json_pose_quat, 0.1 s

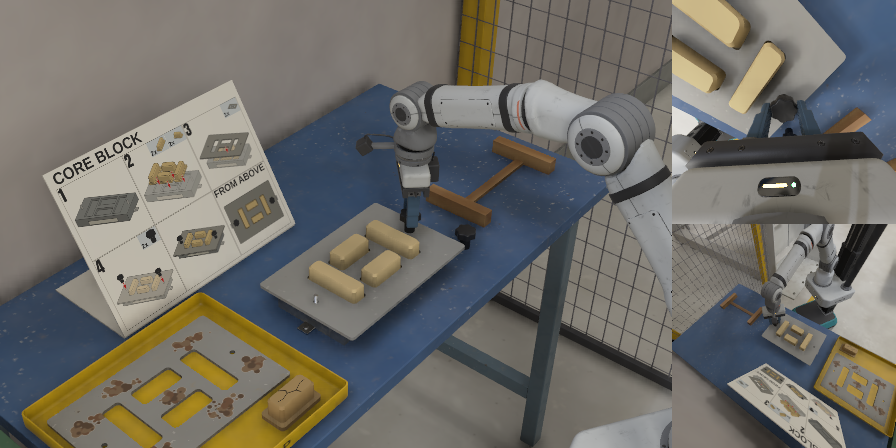R 618 293 84, 0 0 -100, 97 -25 0, 37. Base. Camera -713 848 1124, 77 -24 -59, -30 -95 -1
{"arm": {"position": [0.618, 0.293, 0.084], "rotation": [0.002, 0.791, 0.612, 0.000], "gripper": 0.037}, "base": [0.000, 0.000, 0.000]}

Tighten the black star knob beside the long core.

{"arm": {"position": [0.618, 0.294, 0.084], "rotation": [0.002, 0.857, 0.515, 0.000], "gripper": 0.001}}
